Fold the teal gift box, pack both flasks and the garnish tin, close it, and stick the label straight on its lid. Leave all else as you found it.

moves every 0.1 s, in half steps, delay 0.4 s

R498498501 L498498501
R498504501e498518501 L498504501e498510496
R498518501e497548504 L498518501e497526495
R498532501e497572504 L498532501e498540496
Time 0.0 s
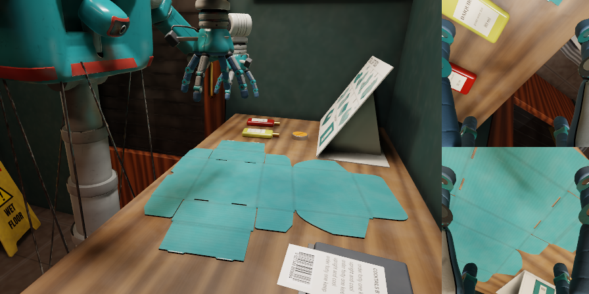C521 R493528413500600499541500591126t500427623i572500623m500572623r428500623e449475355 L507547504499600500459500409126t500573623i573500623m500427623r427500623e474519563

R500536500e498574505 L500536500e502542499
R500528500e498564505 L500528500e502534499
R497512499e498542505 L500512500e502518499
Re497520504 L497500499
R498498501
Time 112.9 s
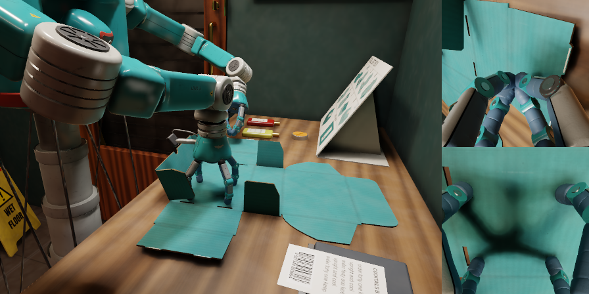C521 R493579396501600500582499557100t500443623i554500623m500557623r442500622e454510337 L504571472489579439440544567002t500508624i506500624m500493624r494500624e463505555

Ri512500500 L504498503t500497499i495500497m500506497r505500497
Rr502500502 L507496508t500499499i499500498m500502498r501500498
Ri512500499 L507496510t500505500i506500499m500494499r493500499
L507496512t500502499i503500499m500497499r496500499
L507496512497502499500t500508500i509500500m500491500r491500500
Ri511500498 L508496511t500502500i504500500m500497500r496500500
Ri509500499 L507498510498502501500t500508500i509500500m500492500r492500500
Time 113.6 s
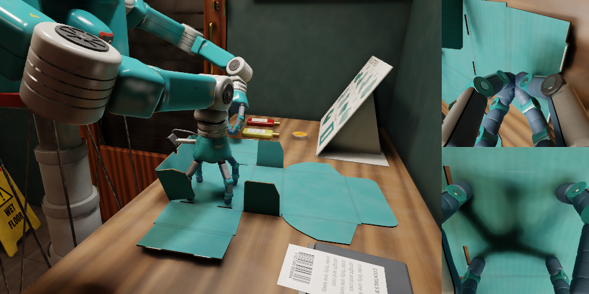C521 R493579396501600500582499557102t500442623i555500624m500557623r443500623e454510337 L504571473489579439440544567003t500508623i507500624m500492624r493500624e463505555

Rt500501500i505500499 L507496512t500502500i503500500m500497500r497500500
Ri499500500r503500501 L506496511t500507500i508500500m500492500r492500500
R495522498i494500501m500499501 L508496511498500501500t500502500i503500500m500497500r497500500
Rt500501501i492500501 L507500510498502501500t500506500i507500500m500494500r494500500
Ri491500501 L507504508t500502500i502500500m500498500r498500500
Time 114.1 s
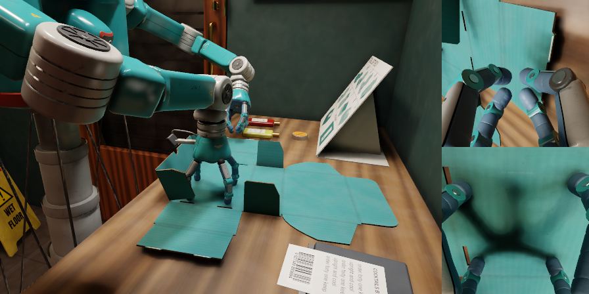C521 R493580396501600499582499557102t500442623i567500622m500558623r442500623e454510337 L506570476488578438441545567018t500516623i515500623m500484623r485500623e462505556

Ri490500501r504500501 L505514504t500504500i504500500m500497500r496500500
Rt500502501i490500501 L504524503m500498500
Ri491500501 L500530500
Ri491500501 L502532499
Ri491500501 L499522489498500501500
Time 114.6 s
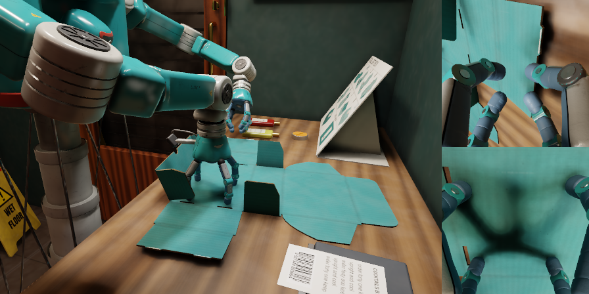C521 R493579396501600499582499557102t500442623i563500622m500558623r442500623e454510338 L508571479487577437442545567030t500522623i522500623m500478623r479500623e462505556

L496508475496500500500
Rr505500501 L495496471494500501500
Rt500502501i492500502 L496488475492500502500
L498480483494500501500
Ri492500502 L498474488i499500500m500501500r501500500
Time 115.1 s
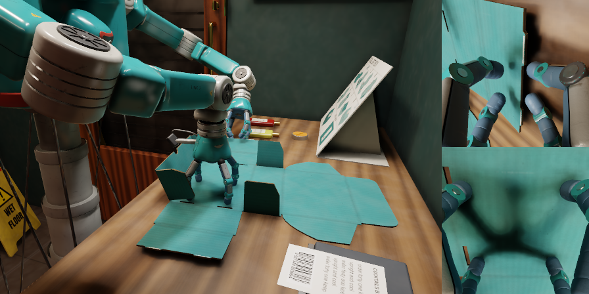C521 R493579396501600499582500557102t500442623i558500622m500558623r442500623e454510337 L507578477487576437442546567034t500524623i524500623m500477623r476500623e461510553

Rt500503500 L501474488t500497499i496500499m500505498r504500499
Rm500498500 L500480487503500501500t500493498i491500497m500510497r509500497
Rr506500501 L498488488506500499500t500489495i485500493m500516493r515500493
L499494489508500498500t500493497i490500496m500510496r510500496
L500496491510500497500t500495499i493500498m500506498r508500498e514484497
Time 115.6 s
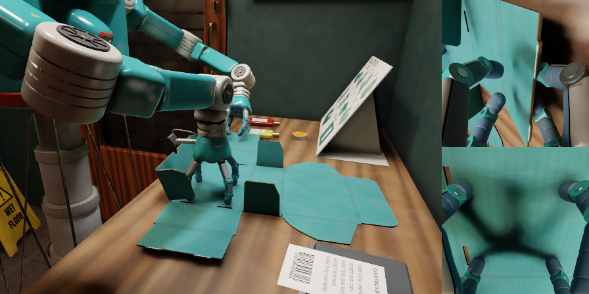C521 R493579396501600500582500557102t500442624i558500623m500557623r442500623e454510337 L506573472486573433441548565034t500524623i524500623m500477623r476500623e462510553

Ri492500502 L500496491509500500500t500499501i499500501r503500500
Rr507500502 L500496496506500499500t500499500i499500500m500501500r503500499
Rr508500502 L501498497t500506503i509500505m500490505r492500504
Rm500499501 Lr490500505
Lt500504503i506500504m500494504r490500505
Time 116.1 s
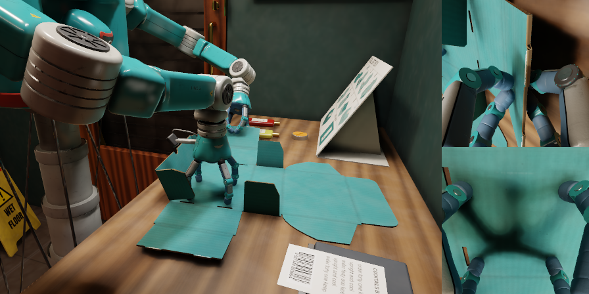C521 R493579396501600500582500557101t500443623i557500623m500557623r441500623e454510337 L506571469488578438442545568011t500514620i511500618m500490618r487500619e464507552

Lt500497501i498500501m500502501r497500501
Rm500501500r510500502 Lt500501500
Lt500501500i495500500m500505500
Ri493500501 Li495500500m500504500
Rt500501501r511500502 Li495500500m500504500
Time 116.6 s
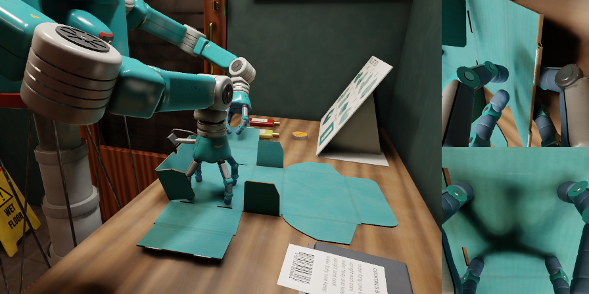C521 R493579396501600500582499557100t500443623i557500623m500556623r441500623e454510337 L506571469488579440442544569024t500519623i518500623m500482623r479500624e465506552

Li495500500m500505500
Lt500493497i492500496m500508496r509500496
Rt500501500r512500501 Lt500488495i486500491m500514491r517500492
Lt500488495
Rm500502499 Lt500491496i488500493m500512493r513500494
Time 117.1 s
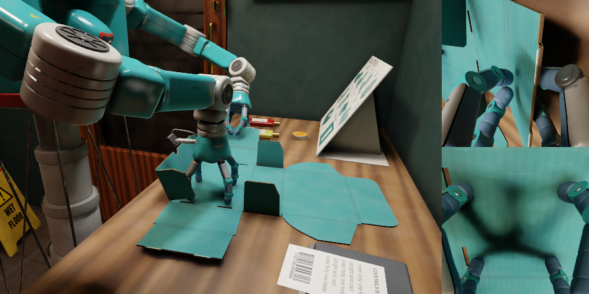C521 R493579396501600500582499557100t500443623i557500623m500556623r441500623e454510337 L506571469488579440442544569018t500520623i511500623m500488623r480500623e465506552

Ri494500501r513500501 Lt500491496i485500491m500514491r514500493
Rr513500502 Lt500489494i482500487m500518488r517500490
Rr514500502 Lm500518487r518500490
Rt500501500m500499500 Li481500486
Rt500500501m500499501 Lt500488493i479500484m500521485r519500488
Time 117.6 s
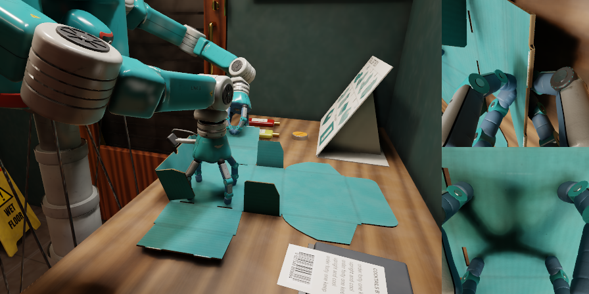C521 R493579396501600500582499557100t500443623i557500623m500557623r441500623e454510337 L506571469488579439442544569006t500512621i507500621m500493620r488500620e465506552

Rt500500501r515500502 Lt500486491i476500481m500523482r522500485
Rt500500501 Lt500484489i473500477m500526478r525500482
Rt500499500 L498482492509500500500r524500482
Rr515500502 L495456478521500497500
L492442461540500494500r523500483
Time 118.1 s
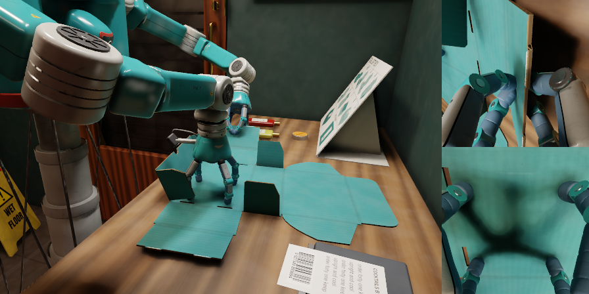C521 R493579396500600500582500557101t500443623i557500623m500558623r441500623e454510337 L506571469488579439442544569004t500511621i507500621m500494621r489500620e465506552

L488438448558500489500t500486491m500527477
Rm500499500r516500501 L487442439560500488500
L487450434552500490500
Rt500499499 L486460432536500494500
L487470430
